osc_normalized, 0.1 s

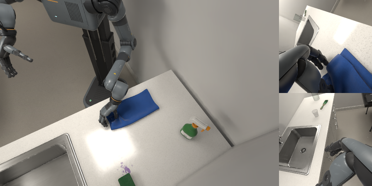R 476 -66 1264, 33 69 -65, 61 -68 -41, 96, tips 17 -13 122, 29 106 124, 6 107 125, -18 107 121. L 488 323 930, 29 25 -93, -68 73 -2, 52, tips 16 -13 124, 27 -81 124, 6 -81 125, -16 -81 121. Camera 781 560 1890, -47 -11 -88, -28 96 3

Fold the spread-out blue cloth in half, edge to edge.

[0.000, 0.000, 0.000, 0.000, 0.000, 0.000, -1.00, 0.000, 0.000, 0.000, 0.000, 0.000, 0.000, 0.000, 0.000, 0.000, 0.000, 0.000, 0.000, 0.000, 0.000, 0.000, 0.000, 0.000, 0.000, -0.09, 0.000, 0.000, 0.000, 0.000, 0.000, 0.000, 0.000, 0.000, 0.000, 0.000, 0.000, 0.000]
